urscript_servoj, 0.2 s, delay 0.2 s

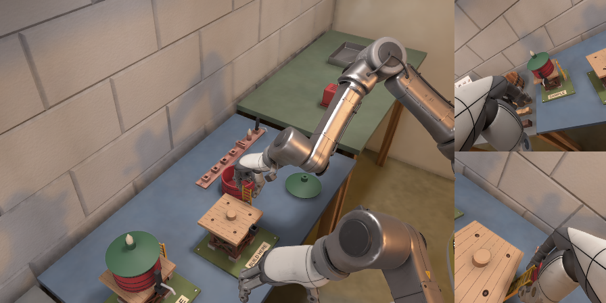R joints 124 45 -116 108 80 -63 111, 694 -86 167, 1 3 -100, 93 -37 0, 14, tips 15 30 134, 17 71 135, 7 49 68, -11 46 60. L joints 88 85 -45 124 90 -92 61, 556 302 330, 0 0 -100, -100 0 0, 104, tips 9 10 133, 25 -112 135, 6 -113 135, -11 -113 131. Torso joints 514. Base. Camera 558 683 969, 19 -74 -64, -97 -24 -1
servoj([2.1569, 0.7940, -2.0246, 1.8894, 1.3993, -1.0970, 1.9354]) # right
rq_move(221) # right
set_thumb([0.015, 0.030, 0.134]) # right
set_index([0.017, 0.071, 0.135]) # right
set_middle([0.007, 0.049, 0.068]) # right
set_ring([-0.011, 0.046, 0.060]) # right
servoj([1.5302, 1.4863, -0.7935, 2.1676, 1.5738, -1.6121, 1.0699]) # left
rq_move(0) # left
set_thumb([0.009, 0.010, 0.133]) # left
set_index([0.025, -0.112, 0.135]) # left
set_middle([0.006, -0.113, 0.135]) # left
set_ring([-0.011, -0.113, 0.131]) # left
set_torso([0.514])
set_base([0.000, 0.000, 0.0000])

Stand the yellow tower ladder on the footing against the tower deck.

servoj([2.1456, 0.7844, -2.0480, 1.8995, 1.3708, -1.0750, 1.9669]) # right
rq_move(255) # right
set_thumb([0.015, 0.044, 0.130]) # right
set_index([0.019, 0.058, 0.131]) # right
set_middle([0.007, 0.048, 0.068]) # right
servoj([1.5290, 1.4864, -0.7940, 2.1686, 1.5728, -1.6111, 1.0704]) # left
set_base([0.000, 0.000, -0.0001])
